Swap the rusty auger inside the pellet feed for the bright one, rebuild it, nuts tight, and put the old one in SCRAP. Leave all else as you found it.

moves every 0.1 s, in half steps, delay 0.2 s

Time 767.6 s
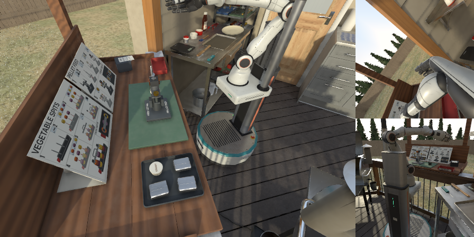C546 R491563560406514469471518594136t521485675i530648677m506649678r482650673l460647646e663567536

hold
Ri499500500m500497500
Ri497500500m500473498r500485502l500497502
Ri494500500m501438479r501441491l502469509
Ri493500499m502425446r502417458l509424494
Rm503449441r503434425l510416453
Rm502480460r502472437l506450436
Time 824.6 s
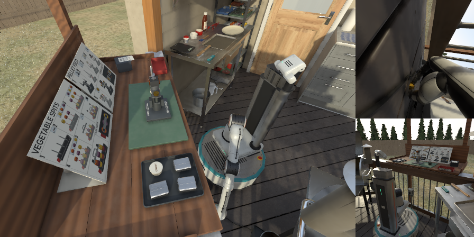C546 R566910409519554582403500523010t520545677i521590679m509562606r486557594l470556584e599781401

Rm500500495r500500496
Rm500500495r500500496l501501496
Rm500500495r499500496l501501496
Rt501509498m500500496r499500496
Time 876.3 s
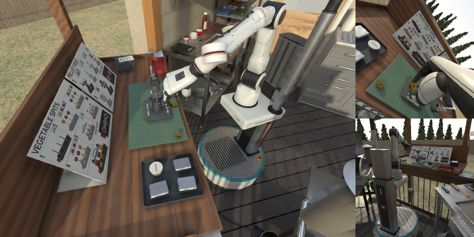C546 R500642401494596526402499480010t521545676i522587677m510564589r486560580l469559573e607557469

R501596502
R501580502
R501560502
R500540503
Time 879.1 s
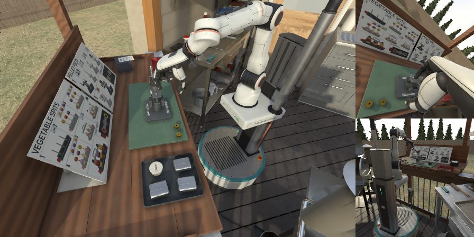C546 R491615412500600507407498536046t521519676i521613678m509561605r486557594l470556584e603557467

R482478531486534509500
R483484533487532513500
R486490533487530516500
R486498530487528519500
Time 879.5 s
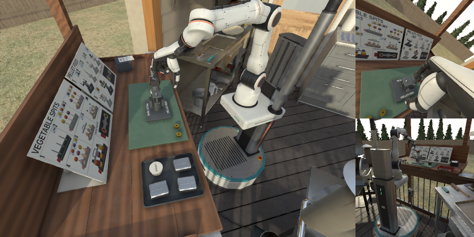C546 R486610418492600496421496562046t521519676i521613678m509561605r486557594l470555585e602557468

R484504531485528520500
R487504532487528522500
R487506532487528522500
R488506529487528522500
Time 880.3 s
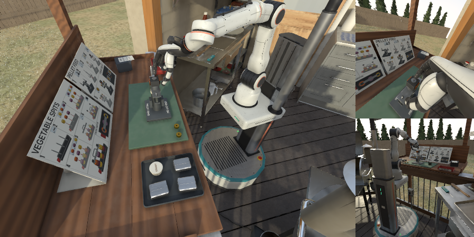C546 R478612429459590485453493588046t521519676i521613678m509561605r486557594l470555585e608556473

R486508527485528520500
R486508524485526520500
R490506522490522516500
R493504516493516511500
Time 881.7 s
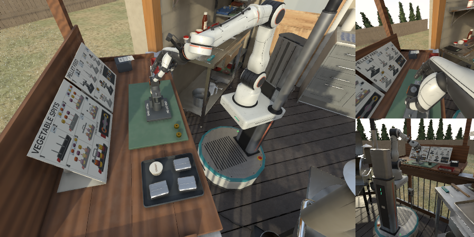C546 R473616437437577487480500598044t521521676i521611678m509561605r486557594l470555585e608556472

R503518503t500510500i500489500
R503506503t500498500i500498500
Rt501510498i502489498m500501498r500500498l500500498
Rt502525494i504476493m500500495r500500496l500500496
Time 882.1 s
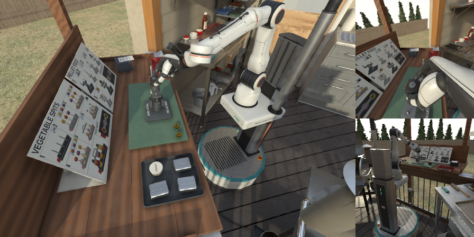C546 R473622437437576487480500598028t521531677i521600678m509561605r486557594l470555584e607556472

Rt503536490i505467489r500500496l501501496
Ri504468489m500500495r500500496l501501496
Rt503537489i504465488m500500496r500500496l501501496
Rm500500496r500501496
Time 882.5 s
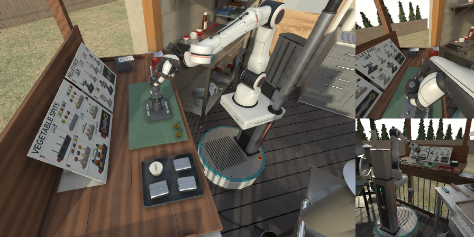C546 R473623437437576487480500598025t522533676i523597678m509562599r486557589l470557579e607556472

Rm500500496r500501496l500501497
Rm500500496r500501496l500501497
Rm500500496r500501496l500501497
R501494502m500501496r500501497l500501497
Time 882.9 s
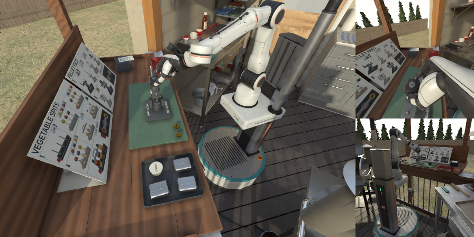C546 R473623437437576487480500598025t522533676i522597678m509562594r486558584l470558575e607556472

R501474502
R500450500m500502498r499502498l500501499
R498434491
R494434477
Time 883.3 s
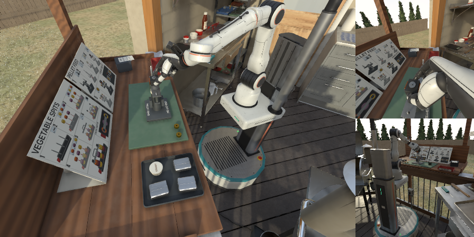C546 R473616437437577487480500598026t520533676i522597678m509564590r486560580l469559572e608556472

R478460445
R465490417
R458506403
R459502404
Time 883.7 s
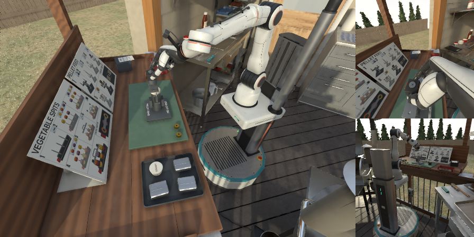C546 R468610426437577488481500598026t520533676i522597678m509564589r486560580l469559572e600558466

R460500406
R461504407
R462522411
R467542420
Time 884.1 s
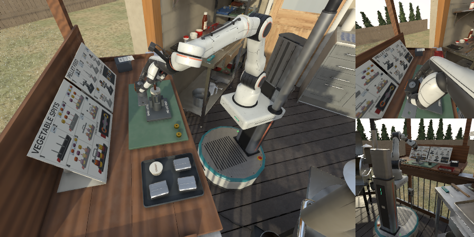C546 R459612405437577488481500598026t520533676i522597678m509564589r486560580l469559572e586567450

R476568447
R488586473
R496598493t506537489i505466489r500501499
R500600500
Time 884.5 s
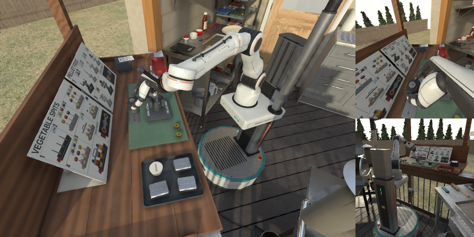C546 R453627392437577488481499598026t520533676i522597678m509564589r486560580l469559572e578576440

R503600503
R504598505
R504580505
R502558506
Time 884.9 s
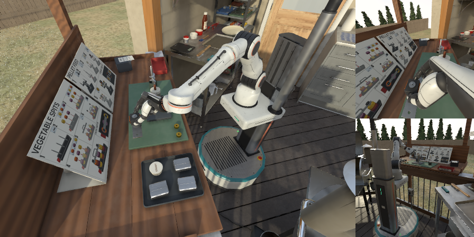C546 R453650391437576488480500598026t521534676i523598678m509564589r486561580l469559572e576578438

R504538505
R504526505
R503510503
hold
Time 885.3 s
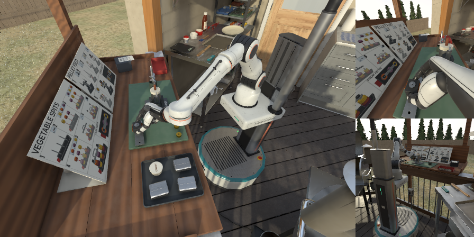C546 R453661391436576487480500598026t521534676i523598678m509564589r486561580l469559572e574580436

hold
R501500504t503518496i502482496
R501498504t499500500i500500501
Rt500499500i500501500
R500494503t500499500i500501500
R501472502t500499499i500502499
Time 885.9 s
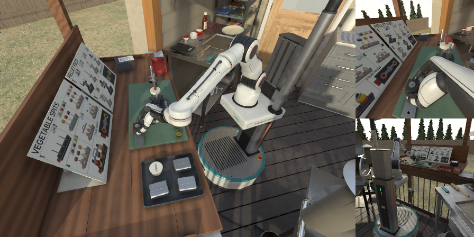C546 R453661391437576487480500598029t521531677i522600679m509564589r486561580l469559572e574580436

R503444503t500498500i500502500
R503416503t501492500i500508500m500499506r500500504l501498503
R503406503t500493500i499507500m500499508r500499506l501497505
R501396504m500500508r500495507l501497508
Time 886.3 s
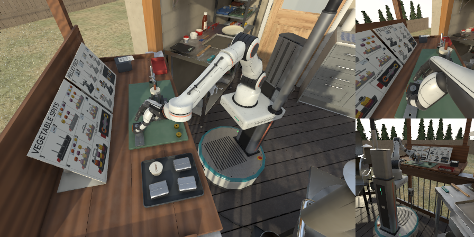C546 R453648391437576487480500598037t522526676i522606678m509563593r486560582l469558574e576578438

R504400507t500499500m500500508r500498507
R508400519m500499507r500499507l500500504
R514408535m500499505l500500503
R524428560m500499503r500500503
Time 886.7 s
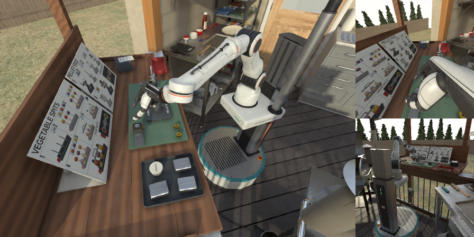C546 R454629393437577487480500598041t522523676i522608678m509562603r486557590l469556581e579574441

R533452580l501500502
R539476590r500500501
R541492593
R543498595
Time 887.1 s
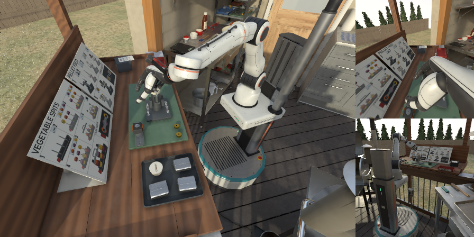C546 R460618408437576487480500598040t522523676i522609678m509561605r486557594l470556584e589564454

R541498596
R541500596
R540506592
R528520565
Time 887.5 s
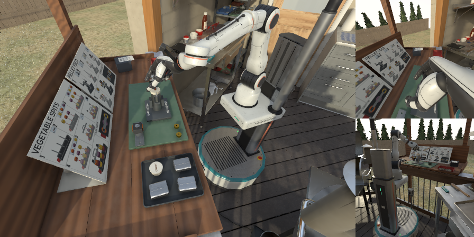C546 R469618428436576486479501598040t522523676i522609678m509561605r486557594l470556584e602557468

R517534536
R506528513
hold
hold
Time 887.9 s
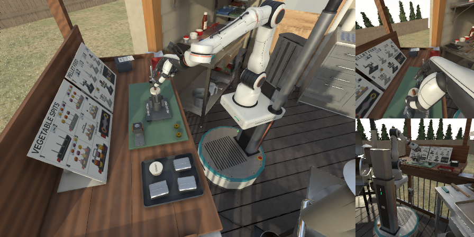C546 R473623437437576487480500598040t522523676i521609678m509561605r486557594l470556584e608556473

hold
hold
hold
R500518503
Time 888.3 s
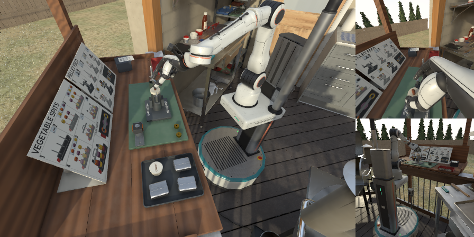C546 R473623437437576487480500598040t522523676i521609678m509561605r486557594l470556584e607556472

R498538501
R498548501
R501546502
R503538503
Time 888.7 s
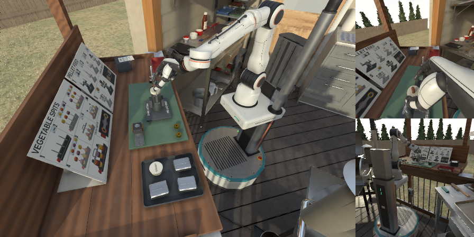C546 R473631437437576487480500598040t522523676i521609678m509561605r486557594l470556584e605556471

R501530502
R501518502
Ri500501500
Ri500502500
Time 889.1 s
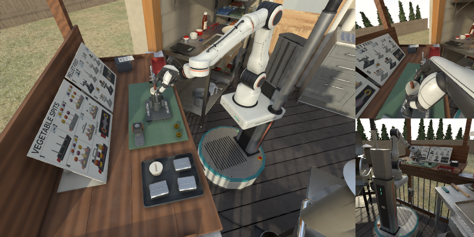C546 R473637437437576487480500598040t522523676i522608678m509561605r486557594l470556584e604557470

hold
Rt500503500i500498500
Rt500509500i500492500
Rt500502500i500499500
R501498502500500500500t500505500i500495500m500500499r500500499l500500499
R501498502t501512498i501489498m500500496r500500496l500500496
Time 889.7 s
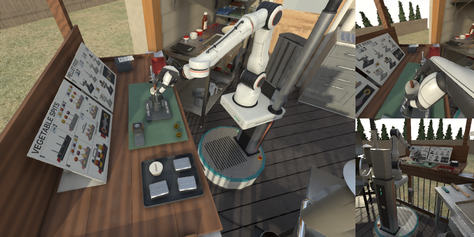C546 R473637438437576487480500598032t522529676i522603678m509561605r486557594l470556584e604557470

Rt501519496i502482496m500499495r500500496l501500496
R501494502t501518497m500500495r500500496l501501496
R501470502t501518497i502483497m500500495r500500496l501501497
R503444503m500500496r500500496l501501497
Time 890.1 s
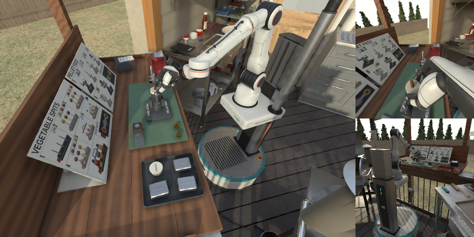C546 R473637437437577488480500598028t522531676i522601677m509561600r486557589l470556580e604557470

R503430503m500500496r500501496l500501497
R502426499m500500496r500501496l500501497
R500432479i501482496m500500496r500501496l500501497
R500448453m500501496r499501496l500501497
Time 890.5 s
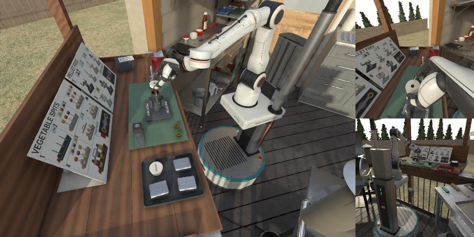C546 R473623437437577487480500598028t521532676i522601678m509561594r486558584l470558576e607556472

R500476425
R500498401m500502498r499502498l500501499
R500510388
R500514391
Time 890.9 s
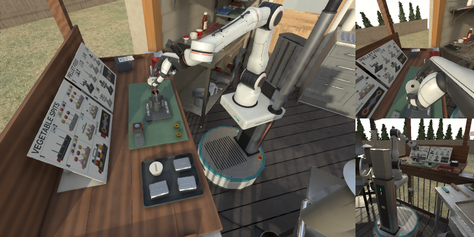C546 R473617419437577488481500598029t522532676i521601678m509563590r486559580l469559573e601558465

R501526398
R500544406
R499572428
R500592456
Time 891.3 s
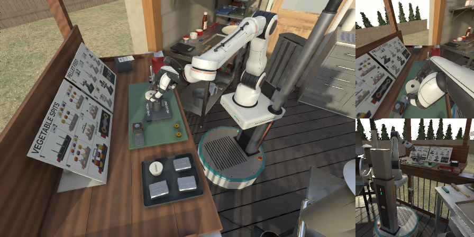C546 R473623399437577489481499598029t522532676i521601678m509564590r485560580l469559573e592564451

R500606482
R502606499
R501608504
R501606504
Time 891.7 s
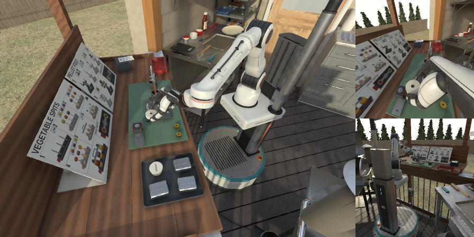C546 R472647393436576488481499598029t522532676i521601678m509564590r485560580l469559573e588569444

R503592503
R504568505
R504546505
R501532504
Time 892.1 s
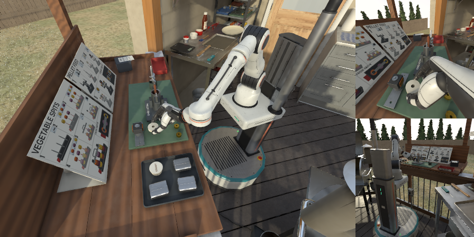C546 R473666393436576488481499598029t522532676i521601678m509564590r485560580l469559573e584573439

R500514503
hold
R503502503
hold
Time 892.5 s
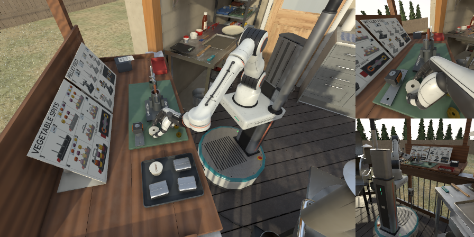C546 R473669393436576488480500598030t522531676i522601678m509564589r486560580l469560572e583574438

Rt500513498i502487498m500500499r500501499
R503500503t500504499i501496499m500500499
R503498503t500499500i500501500m500500501r500499500
Ri499501500m500500501r500499500
R500494503t499498500i499501500
R500472503t500498500i500502500
R503446503t500494500i501505500m500499502r500500502l500499502
R503420503t500493500i501507500m500499508r500497504l500500504
R503406503m500498510r500498508l500499505
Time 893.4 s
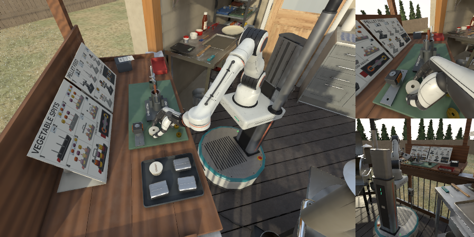C546 R473663393437576488480500598036t522527676i521605678m509563590r486559580l469559573e584572440

R501400504i500503500m500499510r500499506l502496506
R501400507500500497500m500500507r500500504l502496505
R502402514501496494500r500500503l501498504
R504404523504490492500m500500502r500500503
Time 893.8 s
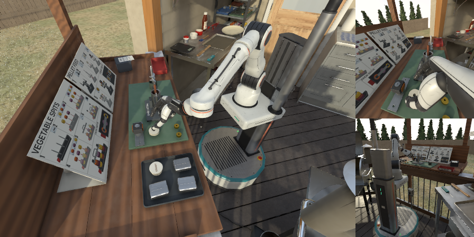C546 R473643393438577487480500598043t522522676i522611678m509561603r486557588l470555580e588568445

R505408535504484486500m500500501r500500503l500500502
R508422540506480482500r500500503l500500502
R505444535506482485500
R503464526504488489500
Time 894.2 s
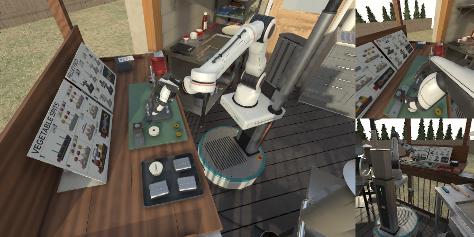C546 R474626398446583484471500596043t522522676i522611678m509562605r486557592l470555583e594563454

R504482515
hold
hold
hold
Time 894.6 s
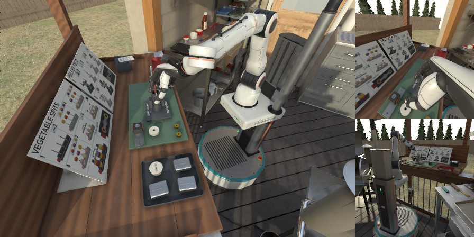C546 R475619402453587482464500593043t522522676i522611678m509562605r486557593l469555584e595561457

R500498503t500499500i500502500m500500501
Rt499491502i502512502m499501517
Rt499478502i506520503m498518548
Rt500470499i508529499m499561565
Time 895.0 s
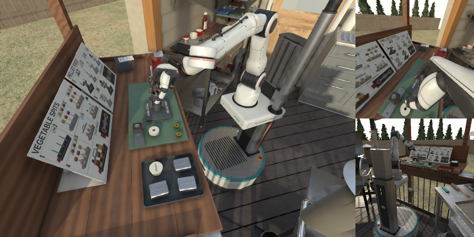C546 R475620402453586482464500593045t522521677i522613678m509561607r486557593l469555584e595561457

Rt501474497i509524497m501579549
Rm502560519
Rm501530502
Ri501501500
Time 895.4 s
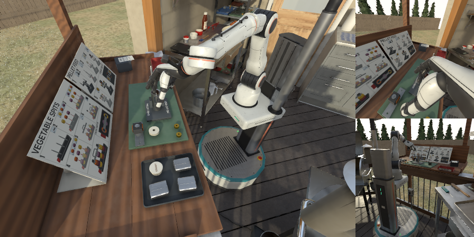C546 R475620402453586482464500593130t522487676i532646678m508632679r486557593l469555584e595561457

Rm500504499
hold
hold
R501494510502492496500t500510501i500495500m500495500
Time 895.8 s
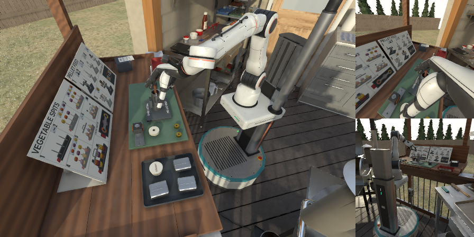C546 R475620402453586482464500593136t522484675i533648677m509649678r486557593l469555584e595561457

R500490518506486492500t499516501i500489500m500489500
R499486524508484491500t499515501i500490500m500487500
R499486524506482492500t500512500i500494498m500488500
R499488524506482492500t500513500i500493499m500488500
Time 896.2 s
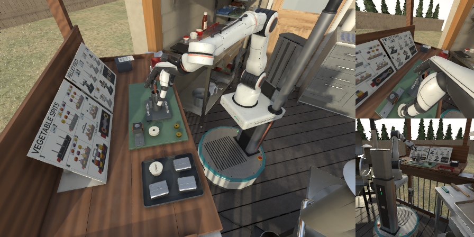C546 R475618405459589482456498590116t521499677i533635679m509638678r486557593l469555584e596560459

R498488523508482491500t500513500i500489500m500488500
R498486523508482491500t500513500i501487500m500488500
R498486523508482491500t500510500i501488500m500488500
R501486523506482492500t500509500i500488500m500488500
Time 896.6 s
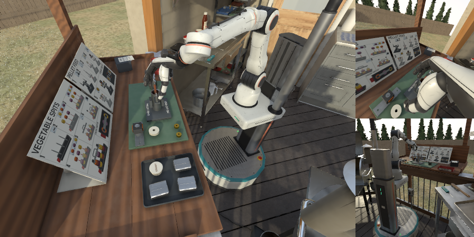C546 R475616410469593482442497582082t521517677i534621678m509620678r486557593l469555584e598559463

R498488523508482494500t500509500i500488500m500488500
R498488523509482492500t500508500i500488500m500488500
R500488521508482491500t500508500i500488500m500488500
R500486521506482492500t500509500i500488500m500488500
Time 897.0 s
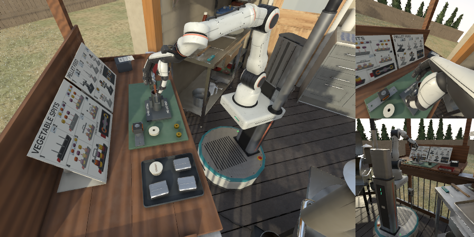C546 R475614414477596484432496574058t521527677i534607678m509606678r486557593l469555584e599558465

R500488521506482492500t500509500i500488500m500488500
R498488523506482492500t500510500i500488500m500489500
R498490523508482494500t500510500i500495500m500495500
R498490523508482494500t500500499m500499500
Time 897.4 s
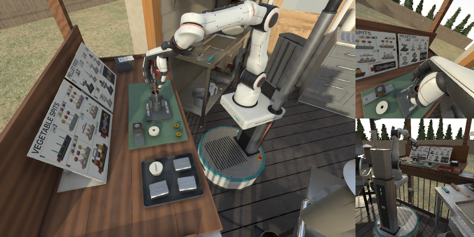C546 R474612419486598486421498562028t521540677i534589678m508589678r486557593l469555584e599558467

R500492521508480494500t500504499i499496499m500496499r500500499l501501499
R500496521508480494500t500501500i500497500m500498500r500500501l501500500
R500498521506480495500t500503500r500500501
R498500523506480498500m501500500l500500501
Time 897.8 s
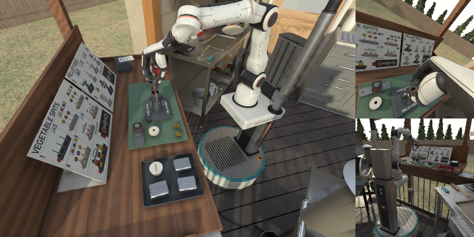C546 R474611422493599490414499551021t521544676i533587678m508586677r486557593l470556584e599558469

R499502524504480499500t501508498i499496499m500496499r500501497l500501498
R498506523504480499500t500499500i499500500m500501500r500501500l500501500
R498508523506480501500t500505499i499498499m500498499r500500499l500500499
R500510521504480502500t499498502i501502501m500503501r500500502l500499501
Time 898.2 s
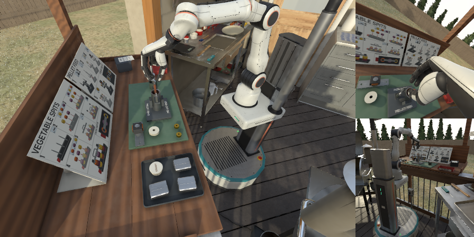C546 R474612427496600494407499536015t522548675i533585678m509585677r486558592l470556583e601557471

R501512523503480503500
R499512524503480503500t500498501r500500501
R498512523504478502500i500501500
R498512523504478502500
